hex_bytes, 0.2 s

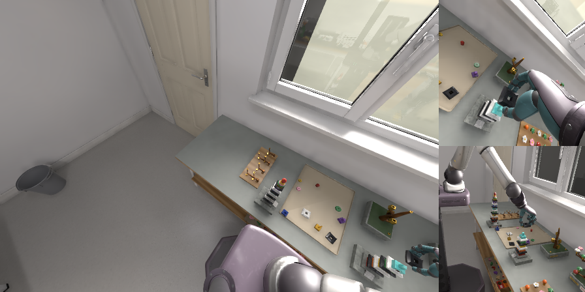R 723 682 -15, -2 100 1, 63 1 78, 42, tips 14 16 125, 24 74 125, 7 74 126, -10 43 56, -22 42 51. Base. Camera 932, 0 80 60, 100 0 0

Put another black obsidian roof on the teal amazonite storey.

7D57BC84E800800800B6D800800800800800800800800800800800800800800800800800800
